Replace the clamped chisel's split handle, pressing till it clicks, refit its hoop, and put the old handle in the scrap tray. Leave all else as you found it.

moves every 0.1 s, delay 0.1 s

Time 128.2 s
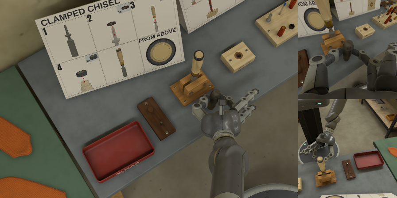C569 R549804367499555584600499501025t500475675i530617663m500523677r470616665e539695242

R500493500i500493505r500497502
R499487499499500501500i500496503m500472489
R497483498498500502500
R493482496496501503500
R485481491492503506500
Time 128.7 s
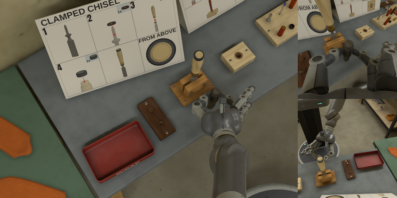C569 R548799366498557582600501501025t500475675i530608670m500523677r470606672e543686242

R477480487488504508500
R473482485486504509500
R470486484485505510500
R468490483485506510500
R467494482485506509500
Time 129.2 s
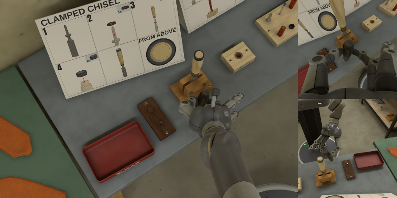C569 R534790358494574567598517491025t500475675i530608670m500523677r470606672e555669242

R467497483484506509500
R467499484484506508500e506488517
R468501485484506508500e503492520
R467503485483507508500e499496520
R467505486483507507500e495500522
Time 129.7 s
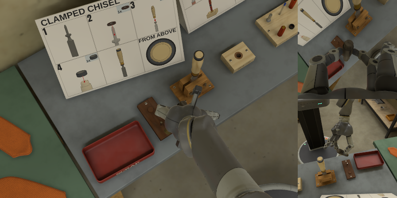C569 R517789349488588546593526474025t500475675i530608670m500523677r470606672e557666247

R467508487483507506500e492503524
R469509489483507505500
R470509490483508505500
R471509490483508504500
R473509491483508504500
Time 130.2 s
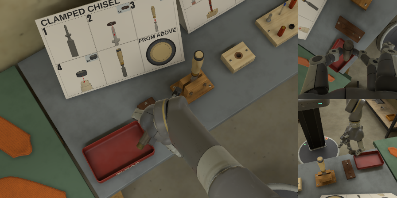C569 R498794340483597517584523451025t500475675i530608670m500523677r470606672e550670261

R474509492483508504500
R475510493482508503500
R476510493483508503500
R478509494484508502500
R483507495487506502500
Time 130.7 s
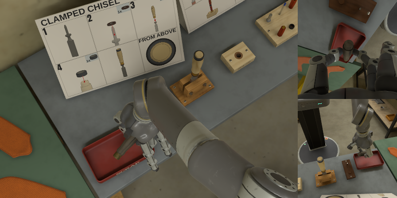C569 R484799335479597489574508433025t500475675i530608670m500523677r470606672e544679275

R488506497490504502500
R493504499494503501500
R497502500497502501500
R499501499
hold
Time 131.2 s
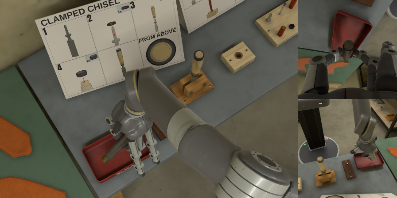C569 R479800334477595478570500428025t500475675i530608670m500523677r470606672e543682280

hold
R500505500
R500511499499499500500
R499520499
R498525500
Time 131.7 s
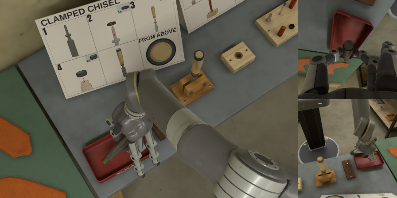C569 R479806333477594476570499429025t500475675i530608670m500523677r470606672e541685282

R499525500
R500521500
R500515500
R500511500
R500509500
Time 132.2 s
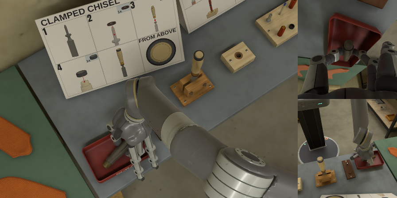C569 R478816333477594476570500429025t500475675i530608670m500523677r470606672e539692284

R500507500
R500504500
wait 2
Rt500513495m500479492r500501499
Rt500504499m500493498r500501500
Rt500499500m500501500r500501500
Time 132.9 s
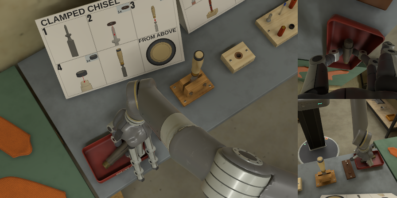C569 R478818333476594476570500429025t500475675i530608670m500523677r470605672e538693284

Rt500498500m500502500
Rt500497500m500503500
Rt500496500m500503500
hold
Ri500505496r500507495
